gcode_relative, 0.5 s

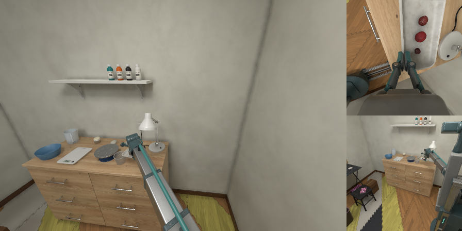R 722 545 129, 34 19 -92, 94 -16 31, 2. Base. Camera 47 180 738, 93 10 -35, 11 -99 0

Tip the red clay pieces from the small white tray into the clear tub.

G91 G1 X34.5 Y32.2 Z-3.1 A-8.6 B-2.9 C-3.4 S0.1
